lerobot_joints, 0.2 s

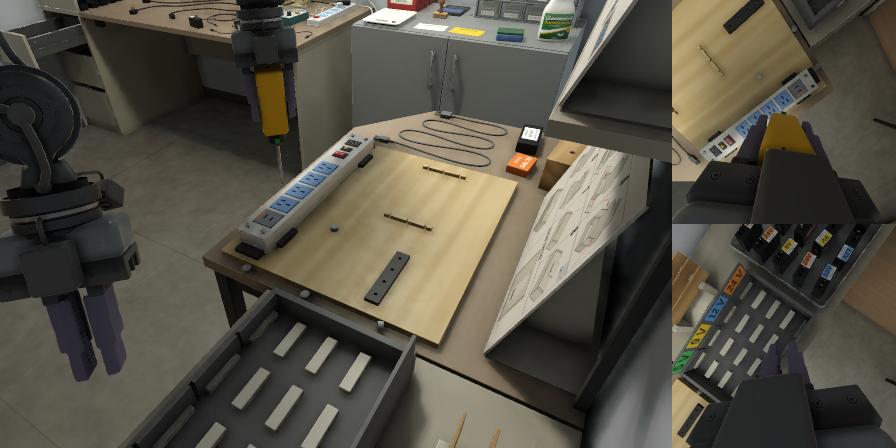R joints -37 51 12 109 -38 -51 106, 310 -528 198, 30 -30 -91, -70 -71 0, 14. L joints 8 14 -87 113 29 -90 11, 171 -85 221, 15 -16 -98, -73 -68 0, 46. Torso joints 681. Base. Camera 616 -615 531, -41 66 -63, 86 51 -3
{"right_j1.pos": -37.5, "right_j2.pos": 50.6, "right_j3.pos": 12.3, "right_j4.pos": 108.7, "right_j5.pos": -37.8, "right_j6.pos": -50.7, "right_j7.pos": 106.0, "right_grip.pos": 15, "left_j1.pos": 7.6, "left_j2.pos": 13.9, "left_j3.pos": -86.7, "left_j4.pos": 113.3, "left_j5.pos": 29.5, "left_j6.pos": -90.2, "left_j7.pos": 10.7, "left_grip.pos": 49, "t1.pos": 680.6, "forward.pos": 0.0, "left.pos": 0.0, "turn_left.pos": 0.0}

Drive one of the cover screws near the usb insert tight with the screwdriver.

{"right_j1.pos": -37.5, "right_j2.pos": 50.5, "right_j3.pos": 12.3, "right_j4.pos": 108.6, "right_j5.pos": -37.8, "right_j6.pos": -50.6, "right_j7.pos": 106.0, "right_grip.pos": 15, "left_j1.pos": 5.2, "left_j2.pos": 4.7, "left_j3.pos": -82.9, "left_j4.pos": 105.4, "left_j5.pos": 23.6, "left_j6.pos": -89.9, "left_j7.pos": 3.1, "left_grip.pos": 39, "t1.pos": 680.7, "forward.pos": 0.0, "left.pos": 0.0, "turn_left.pos": 0.0}
